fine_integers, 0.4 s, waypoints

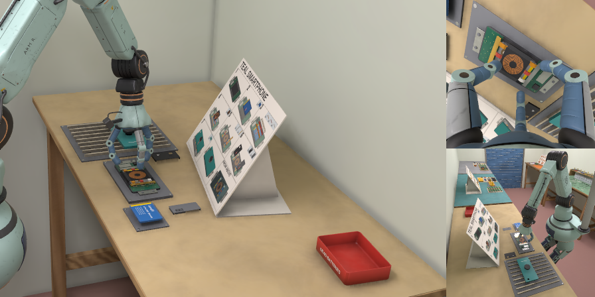R 370 144 50, 0 -20 -98, 0 98 -20, 73, tips 0 -45 147, 39 22 147, -39 23 147. Base. Camera -189 -1517 907, 40 82 -42, 91 -41 7
37006,14416,4979,-19,31232,-3185,7341,0,-4456,14673,3868,2237,14652,-3881,2254,14654,0,0,0

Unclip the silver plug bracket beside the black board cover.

37069,14271,3654,115,31254,-3148,7350,0,-4457,14672,3907,2177,14652,-3903,2264,14726,0,1,0
